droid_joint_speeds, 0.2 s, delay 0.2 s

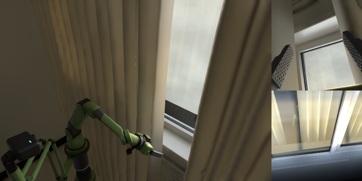R joints 39 28 77 27 73 -105, 498 -202 1145, 63 33 -70, -47 88 -1, 91. Camera 383 -830 1892, 2 85 -52, 100 -2 0

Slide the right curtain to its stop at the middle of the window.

[-0.07, 0.47, -0.19, 0.59, -0.74, 0.21, 0.12]
